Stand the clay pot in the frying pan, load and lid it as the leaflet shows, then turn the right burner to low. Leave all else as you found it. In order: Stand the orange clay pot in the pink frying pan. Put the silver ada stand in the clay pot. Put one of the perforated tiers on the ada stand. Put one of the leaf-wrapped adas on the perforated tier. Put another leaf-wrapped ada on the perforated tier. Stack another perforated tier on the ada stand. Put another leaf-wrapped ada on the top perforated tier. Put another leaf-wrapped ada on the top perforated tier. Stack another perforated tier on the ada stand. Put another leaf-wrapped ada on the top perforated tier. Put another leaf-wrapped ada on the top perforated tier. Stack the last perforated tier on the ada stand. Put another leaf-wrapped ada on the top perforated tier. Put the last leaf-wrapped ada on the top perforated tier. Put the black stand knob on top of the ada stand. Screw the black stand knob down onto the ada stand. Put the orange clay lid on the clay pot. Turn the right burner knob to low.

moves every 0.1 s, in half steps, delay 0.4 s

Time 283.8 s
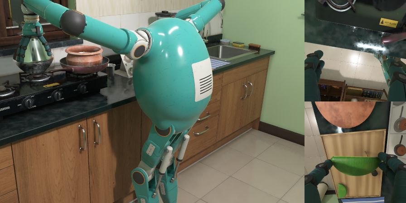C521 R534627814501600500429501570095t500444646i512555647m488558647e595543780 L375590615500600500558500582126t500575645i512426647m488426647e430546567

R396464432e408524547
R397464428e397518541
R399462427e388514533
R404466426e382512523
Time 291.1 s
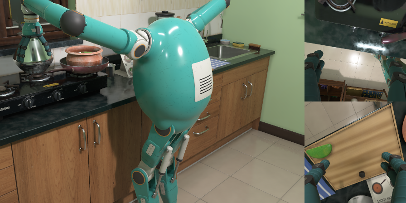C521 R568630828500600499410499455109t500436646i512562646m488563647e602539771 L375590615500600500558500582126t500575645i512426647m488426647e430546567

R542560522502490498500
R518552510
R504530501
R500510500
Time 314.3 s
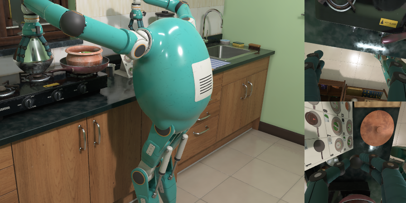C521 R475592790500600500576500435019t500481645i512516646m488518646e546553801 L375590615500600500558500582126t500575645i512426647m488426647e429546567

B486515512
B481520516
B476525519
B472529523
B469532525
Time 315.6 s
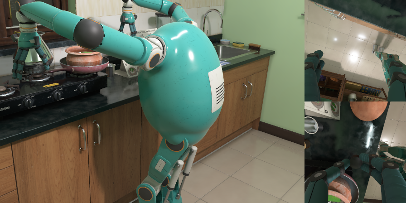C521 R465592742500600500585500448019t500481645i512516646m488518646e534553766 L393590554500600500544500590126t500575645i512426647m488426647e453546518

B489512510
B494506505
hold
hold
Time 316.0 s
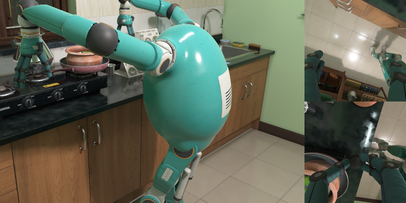C521 R463592723500600500588500453019t500481645i512516646m488518646e530553751 L403590531500600500539500592126t500575645i512426647m488426647e466546497

hold
hold
hold
hold
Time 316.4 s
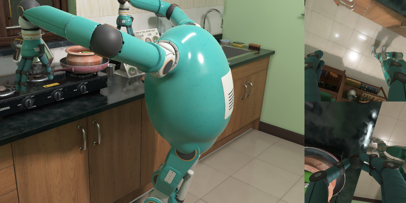C521 R463592719500600500589500454019t500481645i512516646m488518646e529553746 L405590526500600500537500593126t500575645i512426647m488426647e470546492

hold
R496500499
R473500494500496500500
R445500490500490500500
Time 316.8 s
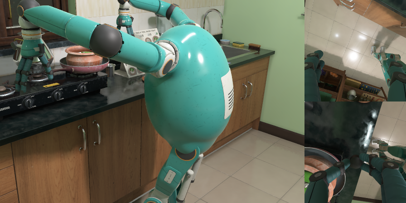C521 R463592719500600500589500454019t500481645i512516646m488518646e529553746 L405590526500600500537500593126t500575645i512426647m488426647e470546492

R419500486500484500500
R401500482500482500500e412496462
R392500480500480500500e409484449
R390498480502480502500e407488441 Le500500500
R388498479502480502500e404496432
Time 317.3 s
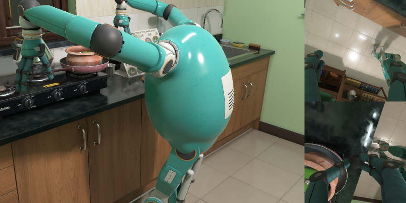C521 R457592718500600500590500457019t500481645i512516646m488518646e523554745 L406590526500600500537500593126t500575645i512426647m488426647e470546492

R388502479500480502500e405500420
R398500482500482502500e415496414
R409498484502484502500
R435508490502488502500
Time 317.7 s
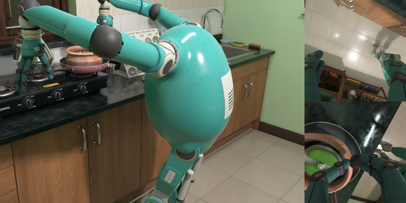C521 R435591715501600500596499471019t500481645i512516646m488518646e503553734 L405590526500600500538500593126t500575645i512426647m488426647e470547492

R459518493502492502500
R480516500502496502500
R492508500
hold
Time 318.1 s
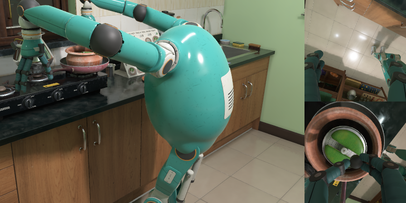C521 R413592711501600499599499484019t500481645i512516646m488518646e484552715 L405590526500600500537500593126t500575645i512426647m488426647e470546492

hold
hold
R502502502
R501506506
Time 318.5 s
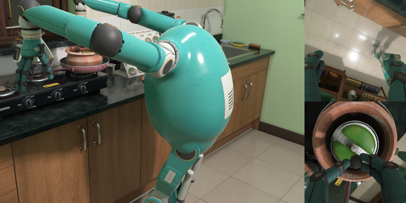C521 R407594710500600500599500488019t500481645i512516646m488518646e479553708 L405590526500600500537500593126t500575645i512426647m488426647e470546492

R500508508
R500508508
R500506508
R501506506
R501508506
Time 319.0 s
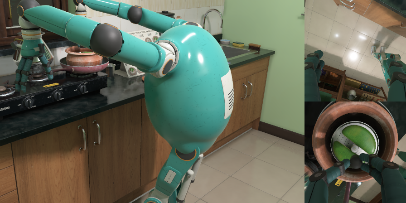C521 R407595710500600500599500488019t500481645i512516646m488518646e480554709 L405590526500600500537500593126t500575645i512426647m488426647e470546492

R500508508
R500508508
R500508508
R502508509
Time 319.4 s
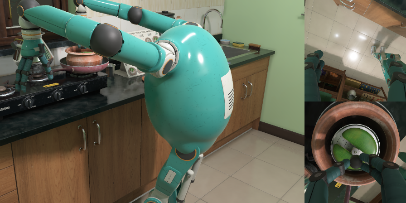C521 R407597712500600500599500488019t500481645i512516646m488518646e480554710 L405590526500600500537500593126t500575645i512426647m488426647e470546492

R503508507
R501510504
R500510502
R498510500
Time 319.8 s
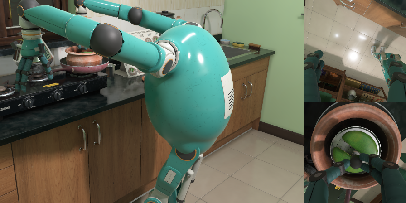C521 R407598714500600500599500488019t500481645i512516646m488518646e480555711 L405590526500600500537500593126t500575645i512426647m488426647e470546492

R500510500
R500512500
R500512500
R500508500
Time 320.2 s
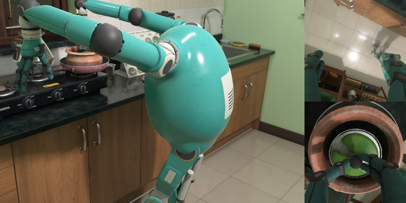C521 R407600715500600500599500488019t500481645i512516646m488518646e480557712 L405590526500600500537500593126t500575645i512426647m488426647e470546492

hold
hold
R500504502500546500500
R502504502500592500500
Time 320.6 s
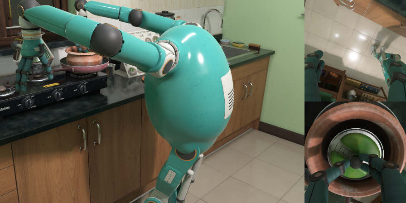C521 R407603715500600500599500488019t500481645i512516646m488518646e481558712 L405590526500600500537500593126t500575645i512426647m488426647e470546492

R502504500500610500500e502498502
R502504500500612498500 Le498502500
R502504500500614498500
R502504498500612498500
